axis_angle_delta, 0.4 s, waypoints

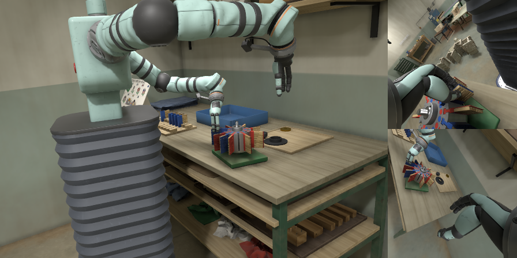R 440 -421 1153, 0 1 -100, 71 70 0, 52, tips 13 7 105, 17 72 105, 4 72 105. L 388 -10 951, -4 -1 -100, 31 95 -2, 6, tips 13 -29 104, 18 -48 105, 3 -49 105. Base. Camera -17 -1131 1286, 26 93 -27, 95 -29 -8

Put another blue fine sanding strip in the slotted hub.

right position: 0.0 0.1 0.0; gripper: 5.3; thumb: 0.0 0.0 0.0; index: 0.0 0.0 0.0
left position: -0.1 4.6 3.6; rotation: 0.00 -0.02 1.00 15.4; gripper: 1.4; thumb: 0.0 0.3 0.0; index: 0.0 -0.5 0.0; middle: 0.0 -0.3 0.0
base: 0.0 0.0 0.0
